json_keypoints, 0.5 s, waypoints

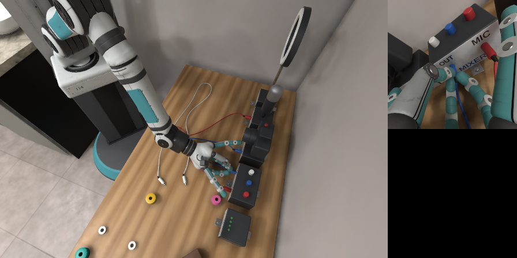R 717 294 52, 72 57 -39, -31 -24 -92, 6, tips 0 -6 144, 100 -33 139, 10 10 146, -9 8 146, -100 -32 139. Camera 868 66 719, -46 27 -85, 51 86 -1
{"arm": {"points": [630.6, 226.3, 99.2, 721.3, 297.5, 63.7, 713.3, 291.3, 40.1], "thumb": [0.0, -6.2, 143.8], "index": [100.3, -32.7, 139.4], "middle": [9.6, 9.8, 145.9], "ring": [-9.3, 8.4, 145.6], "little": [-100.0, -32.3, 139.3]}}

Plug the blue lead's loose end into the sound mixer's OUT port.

{"arm": {"points": [629.6, 226.6, 100.6, 724.2, 300.8, 77.7, 709.9, 289.6, 33.0], "thumb": [0.0, -22.0, 147.0], "index": [112.3, -36.9, 129.4], "middle": [13.3, 18.2, 146.9], "ring": [-13.6, 19.0, 147.3], "little": [-112.4, -36.7, 128.8]}}
